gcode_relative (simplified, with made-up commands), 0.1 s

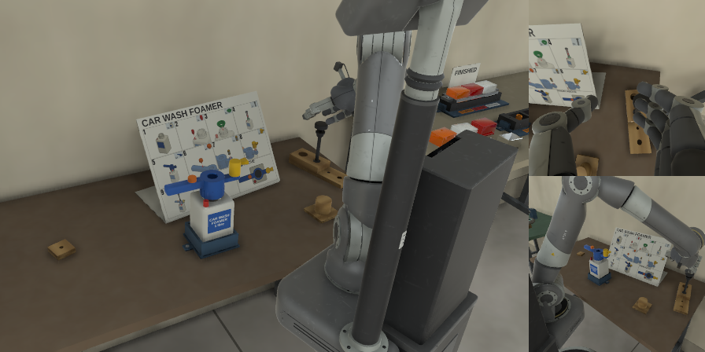R 524 -433 237, 73 3 -68, -8 -99 -13, 64, tips 0 -45 176, 30 42 178, 0 42 178, -30 42 178. Base. Camera -362 815 911, 56 -64 -52, -73 -69 6

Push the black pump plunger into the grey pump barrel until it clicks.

G91 G1 X-7.3 Y-14.2 Z-7.8 A-1.9 B-1.0 C-0.1 S63.9
